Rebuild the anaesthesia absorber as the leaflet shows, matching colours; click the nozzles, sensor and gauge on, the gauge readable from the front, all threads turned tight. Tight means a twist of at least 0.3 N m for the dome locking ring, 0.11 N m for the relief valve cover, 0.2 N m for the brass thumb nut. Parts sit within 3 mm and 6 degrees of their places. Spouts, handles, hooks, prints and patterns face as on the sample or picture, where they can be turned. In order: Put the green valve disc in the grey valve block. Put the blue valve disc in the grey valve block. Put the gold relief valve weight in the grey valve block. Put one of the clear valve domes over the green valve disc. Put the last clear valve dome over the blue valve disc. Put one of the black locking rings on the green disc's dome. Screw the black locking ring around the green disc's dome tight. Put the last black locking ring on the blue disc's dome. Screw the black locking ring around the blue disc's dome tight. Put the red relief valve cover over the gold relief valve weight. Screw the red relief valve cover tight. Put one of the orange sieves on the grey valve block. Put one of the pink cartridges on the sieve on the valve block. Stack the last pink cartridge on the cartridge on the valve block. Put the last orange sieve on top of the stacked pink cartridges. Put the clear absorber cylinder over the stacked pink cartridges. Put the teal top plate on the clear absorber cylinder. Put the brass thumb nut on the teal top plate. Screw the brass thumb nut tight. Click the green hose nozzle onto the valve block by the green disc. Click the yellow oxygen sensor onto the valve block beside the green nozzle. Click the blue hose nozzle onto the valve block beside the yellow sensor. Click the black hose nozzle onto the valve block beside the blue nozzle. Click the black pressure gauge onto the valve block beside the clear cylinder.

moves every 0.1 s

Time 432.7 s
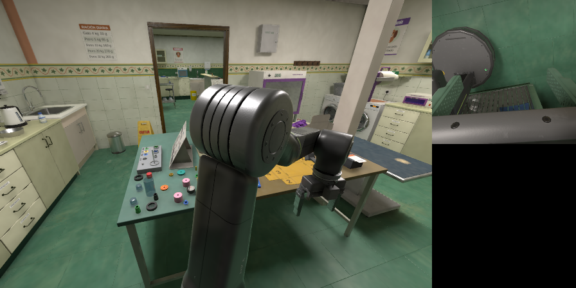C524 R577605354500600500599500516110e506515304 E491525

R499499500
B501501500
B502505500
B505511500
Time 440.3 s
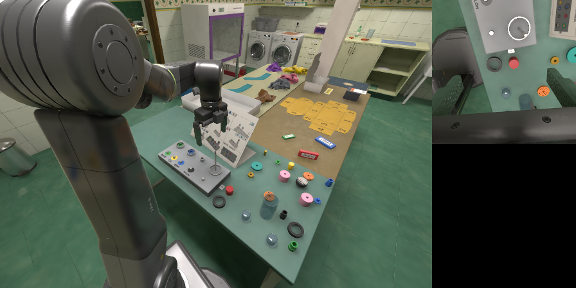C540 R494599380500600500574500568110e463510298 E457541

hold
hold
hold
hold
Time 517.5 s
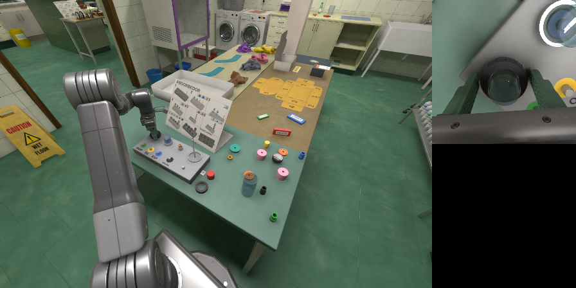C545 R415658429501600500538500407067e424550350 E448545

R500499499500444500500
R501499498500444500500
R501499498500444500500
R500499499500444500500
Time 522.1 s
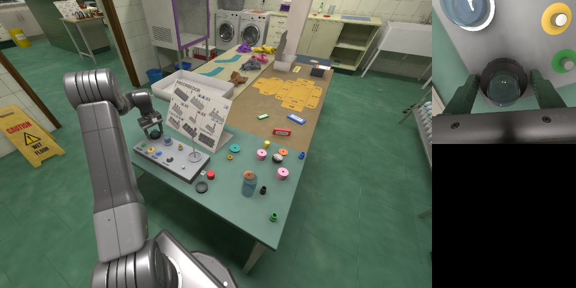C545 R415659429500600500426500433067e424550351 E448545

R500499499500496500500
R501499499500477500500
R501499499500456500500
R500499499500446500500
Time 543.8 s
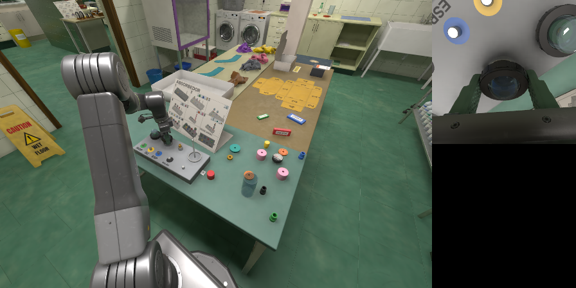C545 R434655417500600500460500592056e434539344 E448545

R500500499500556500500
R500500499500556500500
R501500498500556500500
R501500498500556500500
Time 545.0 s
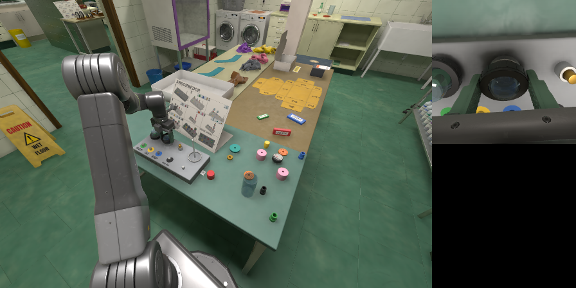C545 R434655417500600499582500443056e434540344 E448545

R500500498501556500500
R500500499500556500500
R500500499500557500500
R500500499501557500500
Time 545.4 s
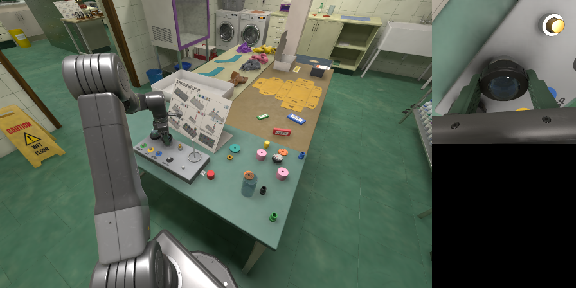C545 R434655417500600499513499401056e434540344 E448545

R500500499501556500500
R500500499500556500500
R500500499500556500500
R500500499500554500500
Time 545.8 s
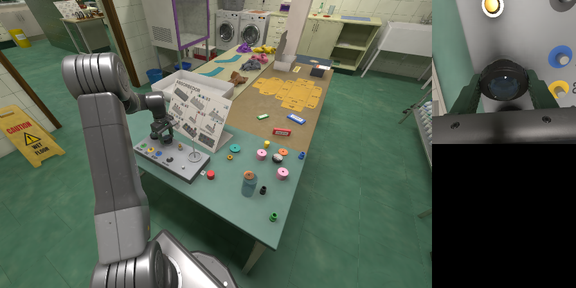C545 R434655417500600500435500424056e434539344 E448545

R500500499500549500500
R500500500500531500500
hold
R500501499500502499500
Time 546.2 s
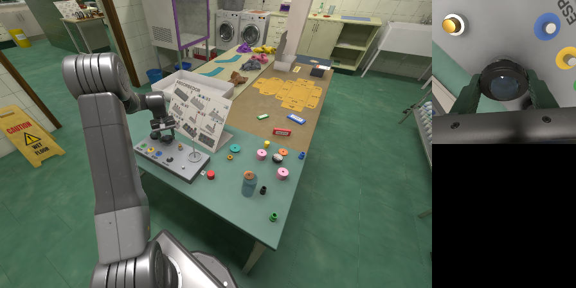C545 R434655417499600500408499461056e434539344 E448545

hold
hold
R500500499502499501500
R500499499504498502500
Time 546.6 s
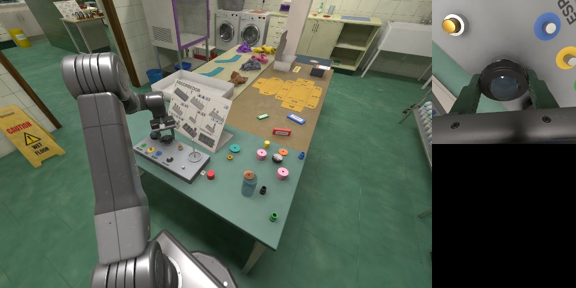C545 R434655417499600501408500461056e434539344 E448545

R500498500505497503500
R500497500506497503500
R500496500506497503500
R500497499506497503500
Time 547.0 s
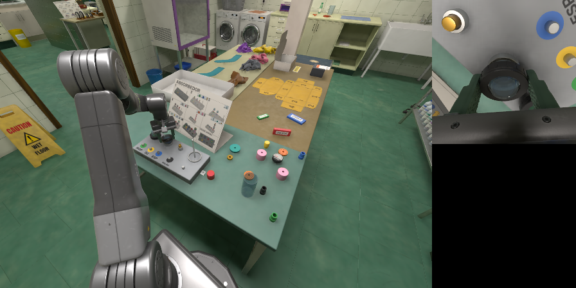C545 R434655418495599509409499458056e436536341 E448545

R500497499506497503500
R500497499506497503500
R500496500506497503500
R500497499506497503500
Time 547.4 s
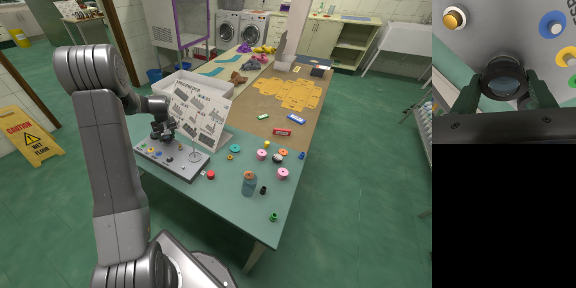C545 R434654418490598517411499454056e437534339 E448545

R499497499506497503500
R499497499506497503500
R500497500506498503500
R501497500505498502500
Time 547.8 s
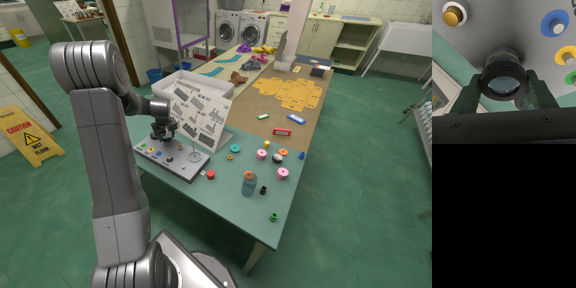C545 R433653418485596525413500450056e439532337 E448545

R500498499
hold
hold
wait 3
R501499498
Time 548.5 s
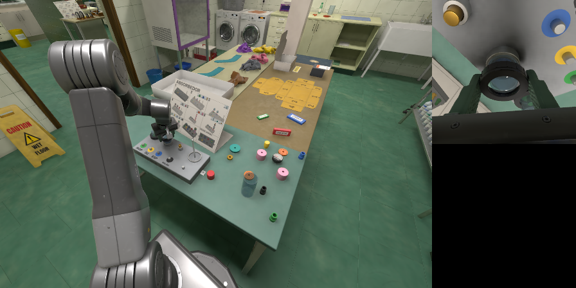C545 R433653418484595527414500449056e439531337 E448545

hold
hold
hold
R500503499
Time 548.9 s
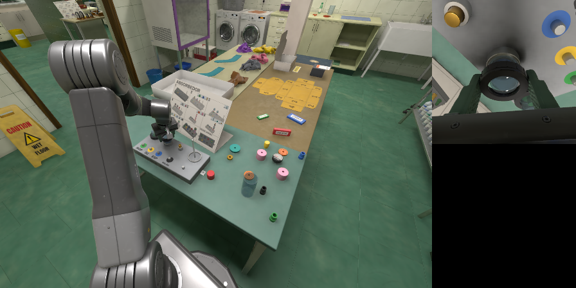C545 R434653418484595527414500449056e439531336 E448545

R499506499
hold
R500502499
hold
hold
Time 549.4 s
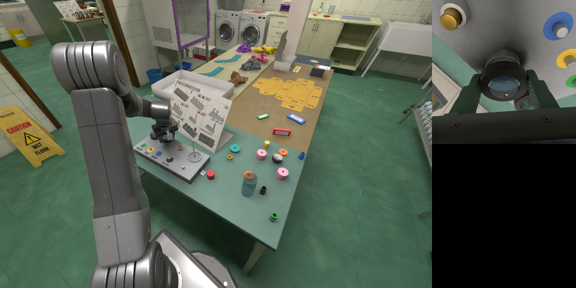C545 R433655418484595527414500449056e439532338 E448545

R500503499
R501507499
R501509498
R500508498
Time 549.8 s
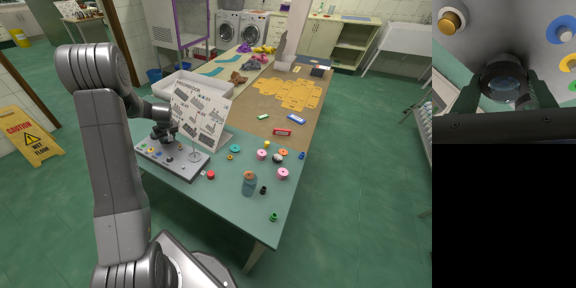C545 R434658418484595527414500449056e439533339 E448545

R500505499
R500502499
hold
hold
R500499499501500501514
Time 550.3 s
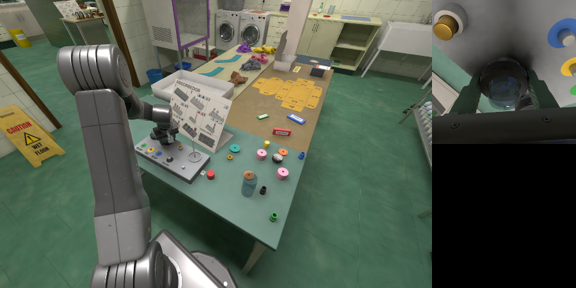C545 R434659418484595527414500449056e438534340 E448545

hold
R500499499500500500500
hold
R500499498499500500500
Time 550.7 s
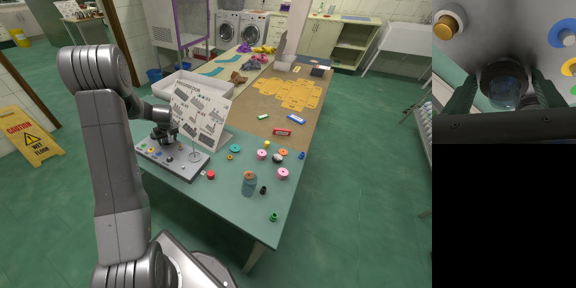C545 R434659418484595527414500449070e438534340 E448545

R500499498497500498500
R501498498494500496500
R501498498492500495500
R501498498492500495500
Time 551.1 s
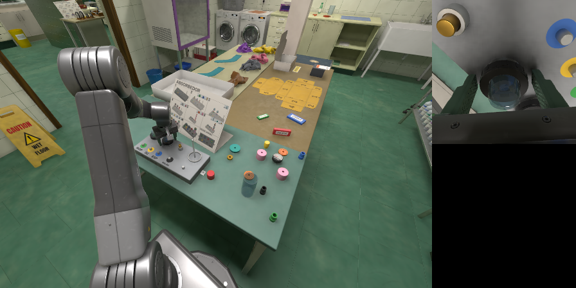C545 R434659418488597521414500449070e437536341 E448545

R500498498492500495500
R500498498492500495500
R501497498492500495500
R501497498492500496500
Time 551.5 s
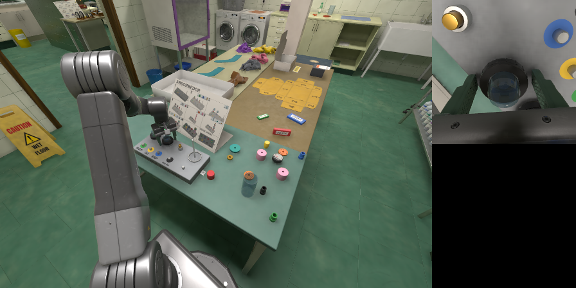C545 R434658417496600507414500449070e435538343 E448545

R501498498493500496500
R500499498495492497500
R500498498498479498500
R500498499500464500500
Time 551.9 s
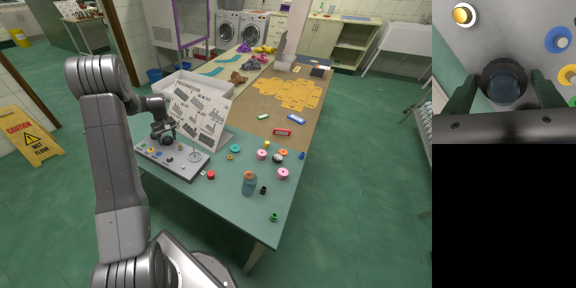C545 R434658417500600499422500437070e434541345 E448545

R500499499500452500500
R500499499500446500500
R500499499500445500500
R500499499500444501500
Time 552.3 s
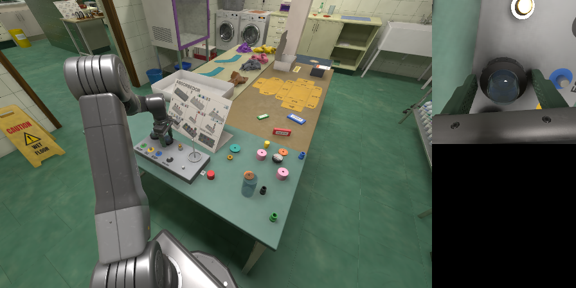C545 R434658417500600499476500403070e434541345 E448545

R500499499500444501500
R501499499501444500500
R501499499501444500500
R500499498500444500500
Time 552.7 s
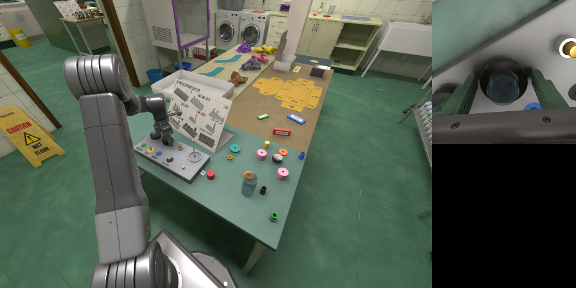C545 R434658417500600500564500423070e434540345 E448545

R500499498500444500500
R500499499500444500500
R500499499500444500500
R500499499500443500500
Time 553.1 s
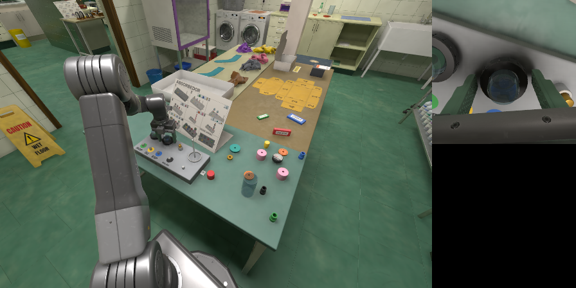C545 R434658417500600500600500495070e434540345 E448545

R500499499500443500500
R500499499500444500500
R500499499500444500500
R500499498501444500500
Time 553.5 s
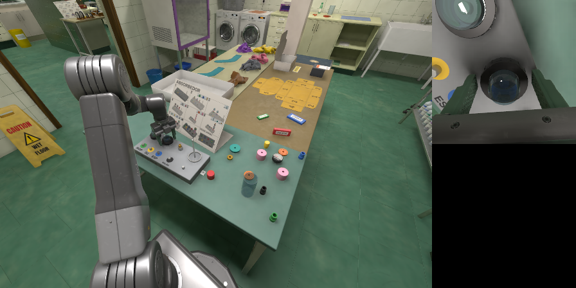C545 R434658417500600500578500563070e434541345 E448545

R500499498501444500500
R500499499500444500500
R500499499500444500500
R501499499500444500500
